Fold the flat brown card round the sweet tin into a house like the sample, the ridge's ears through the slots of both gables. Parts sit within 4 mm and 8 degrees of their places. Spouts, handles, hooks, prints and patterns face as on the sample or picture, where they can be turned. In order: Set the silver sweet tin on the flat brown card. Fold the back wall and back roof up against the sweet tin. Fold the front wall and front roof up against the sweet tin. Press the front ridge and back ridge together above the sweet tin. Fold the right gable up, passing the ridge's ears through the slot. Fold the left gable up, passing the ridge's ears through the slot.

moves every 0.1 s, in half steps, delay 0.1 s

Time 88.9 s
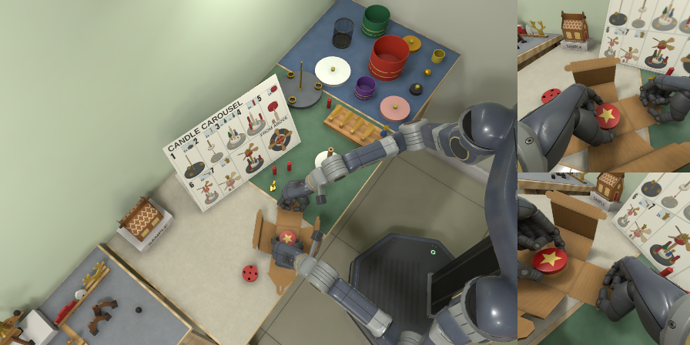C564 R509842378493594467401499517000t518536605i519558606m507543573r490540564l478539559e609803426 L504834350509581558599500485032t515485624i515422625m506456572r490460564l479461557e584811265

Lm500500497r500500497l501499498
Lm500500497r500500497l500500498
Lm500500497r500500497l500500498
hold
Lm500500497r500499498l500499498
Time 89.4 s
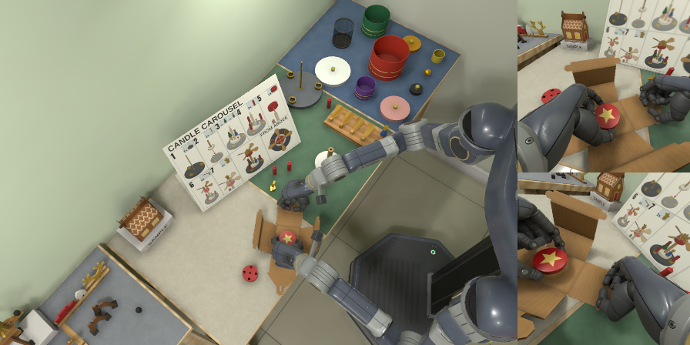C564 R509842378493594467401499517000t518536605i519558606m507543573r490540564l478539559e609803426 L504834350509581558599500485031t515485624i516422625m506456567r491460559l479460554e584811265

hold
Lm500500497r499499498l500499498
L500496500
L500494500
L498494500i501518497m500499499r500498499l500499499
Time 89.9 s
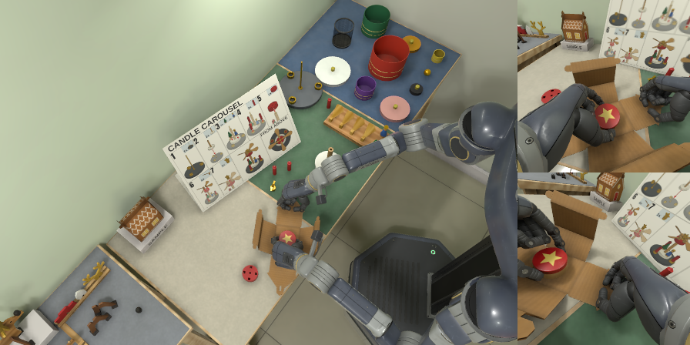C564 R509842378493594467401499517000t518536605i519558606m507543573r490540564l478539559e609803426 L504834350509581558599500485031t515485624i516422625m507456563r490459557l478459551e584811265

L496496501
hold
hold
hold
L502502500
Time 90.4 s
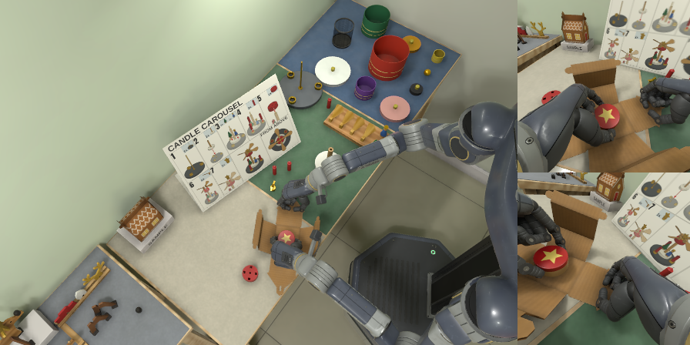C564 R509842378493594467401499517000t518536605i519558606m507543573r490540564l478539559e609803426 L504834350509581558599500485032t515485624i515422625m506455563r490457556l478458551e582811265

L502504500
hold
L500502498
hold
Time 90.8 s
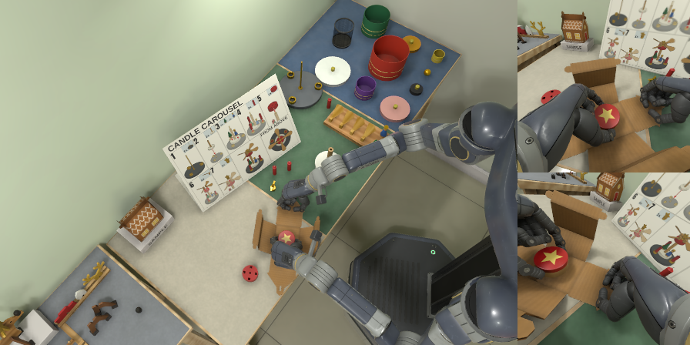C564 R509842378493594467401499517000t518536605i519558606m507543573r490540564l478539559e609803426 L504834350509581558599500485032t515485624i515422625m506455563r490457556l478458551e583811265

hold
L502498500t501486498i501513498
Lt500495500i500505500
Lt500501500i500499500
Lt500502500i500498500
Lt500503500i500497500
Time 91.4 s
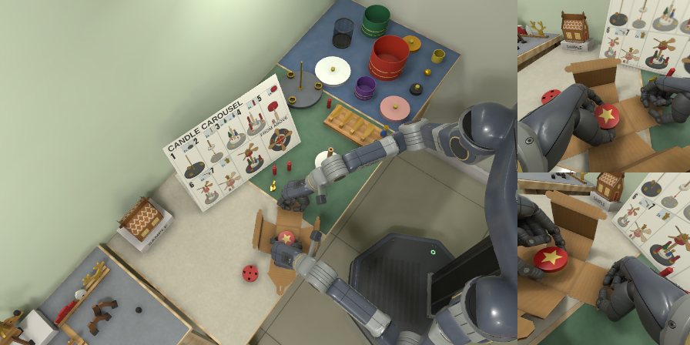C564 R509842378493594467401499517000t518536605i519558606m507543573r490540564l478539559e609803426 L504834350509581558599500485033t514486624i514421625m506455563r490457556l478458551e583811265

Lt500504500i500496500
Lt501511500i501488500m500501505r500500503l500502504
Lt501518500i501482500m500501506r500501504l500501503
Lt501521499i501479498m500500506r500502507l501502506
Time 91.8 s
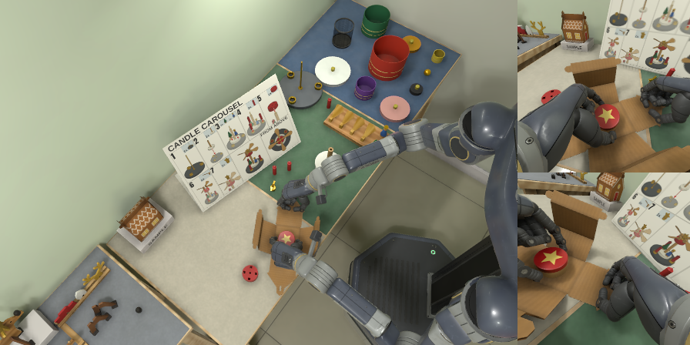C564 R509842378493594467401499517000t518536605i519558606m507543573r490540564l478539559e609803426 L504834350509581558599500485041t515491624i514415626m506455564r490457556l478459551e583811265

Lm500500506r500501504l501501502
Lm500500505r500500504l500500502
Lm500501504r500500502l500500502
Lr500500502
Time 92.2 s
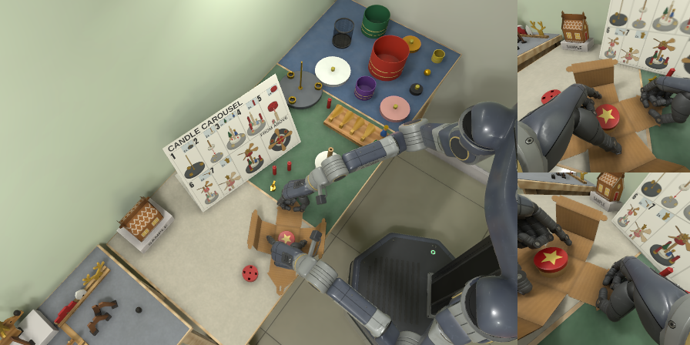C564 R509842378493594467401499517000t518536605i519558606m507543573r490540564l478539559e609803426 L504834350509581558599500485071t516511623i515395624m506456572r490459563l479460556e583811265

Lm500500501r500500502
Lr500500502l500500502
Lr500501501
Lr500501501
hold
hold
hold
Ll501501500
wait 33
L500496500
L500482500
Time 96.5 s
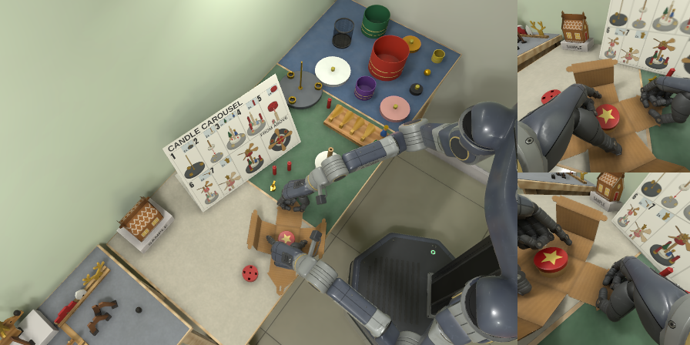C564 R509842378493594467401499517000t518536605i519558606m507543573r490540564l478539559e609803426 L504834350509581558599500485072t516512623i515395624m506456574r490460566l479461559e583811265

L502466500
L502456500
L502452500
L502450500e472486489
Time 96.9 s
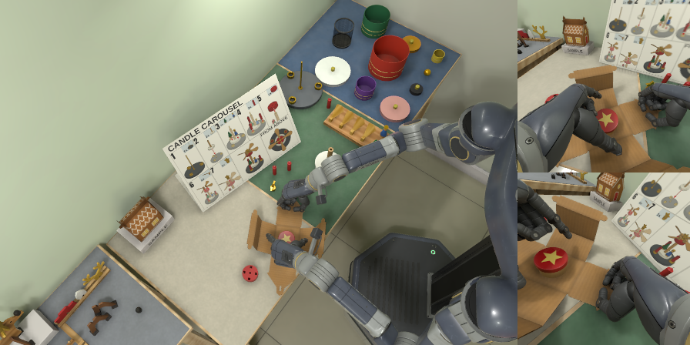C564 R509842378493594467401499517000t518536605i519558606m507543573r490540564l478539559e609803426 L504828350509581558599500485072t516512623i515394624m506456574r490460566l479461559e581810264

L502450500
L502450498
L504450497498498502500
L507450493493494505500
